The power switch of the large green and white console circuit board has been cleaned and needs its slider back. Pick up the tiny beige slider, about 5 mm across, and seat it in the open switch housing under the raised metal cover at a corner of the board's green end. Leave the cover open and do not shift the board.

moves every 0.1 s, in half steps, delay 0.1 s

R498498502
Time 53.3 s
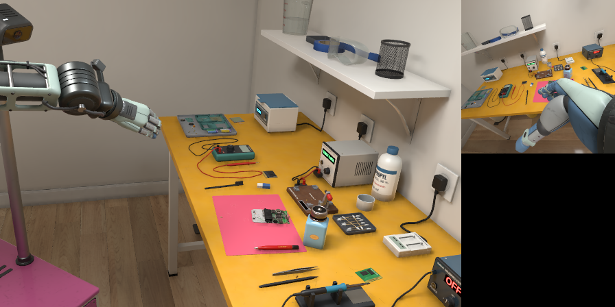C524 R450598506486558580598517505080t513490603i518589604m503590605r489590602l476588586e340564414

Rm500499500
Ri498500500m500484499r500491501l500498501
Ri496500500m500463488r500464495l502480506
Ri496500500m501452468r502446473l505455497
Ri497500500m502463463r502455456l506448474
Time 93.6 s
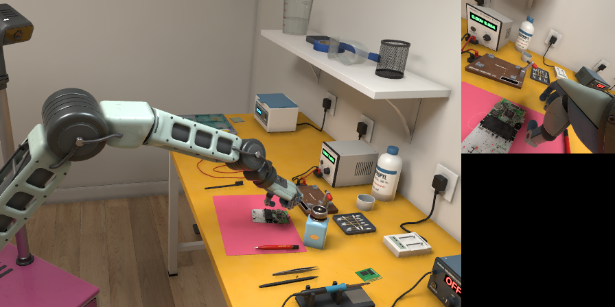C524 R544658519510597523600490498027t512512592i513567592m505536562r492534555l482533550e430584458

R456450488486500472500e416454539
R464460491489500477500e432468535
R475470493494500483500e451480527
R483480496496500488500
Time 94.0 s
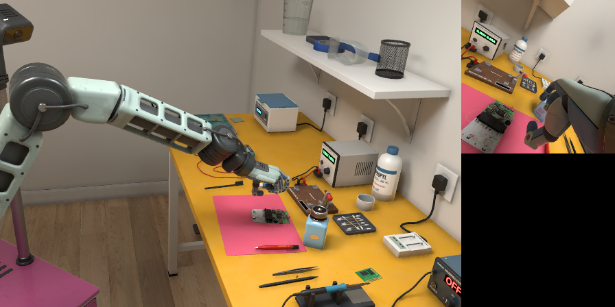C524 R537648517529595514596471500028t513511590i513567592m505536562r492534555l482533550e411573466

R492488497
hold
R498498498
hold
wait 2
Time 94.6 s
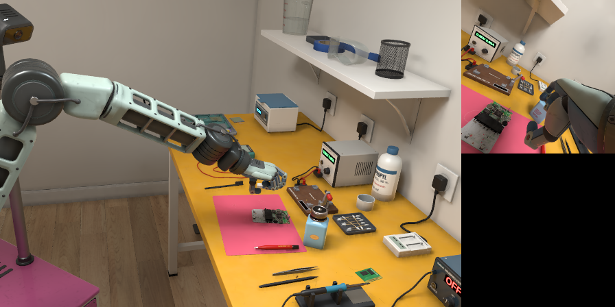C524 R535647516532594513595468500028t513511590i513567592m505536562r492534555l482533550e407571468

R500498500
R500498502
R498498502498502500500
R498498500
hold
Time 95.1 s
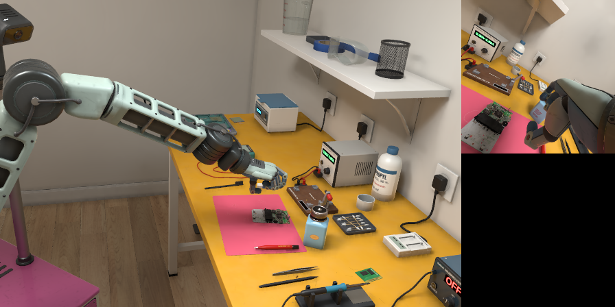C524 R535647516532594512595468500028t513511590i513567592m505536562r492534555l482533550e407572468

hold
hold
hold
hold
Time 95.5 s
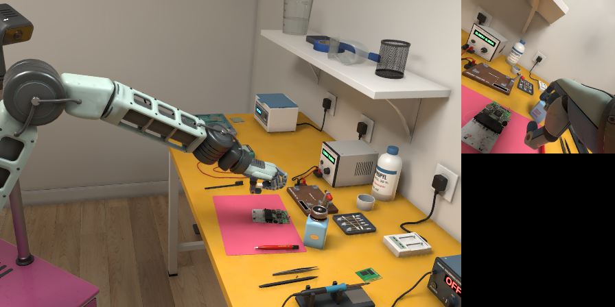C524 R536647516532594512595468500028t513511590i513567592m505536562r492534555l482533550e407572469

hold
hold
hold
hold
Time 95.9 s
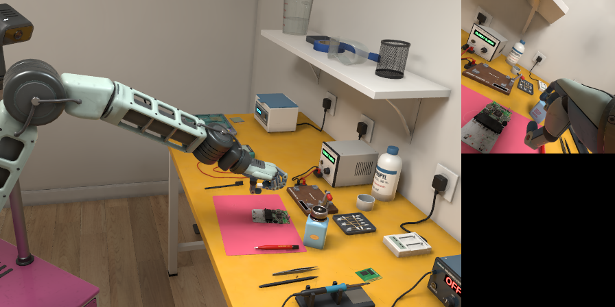C524 R536647516532594512595468500028t513511590i513567592m505536562r492534555l482533550e407572469

done
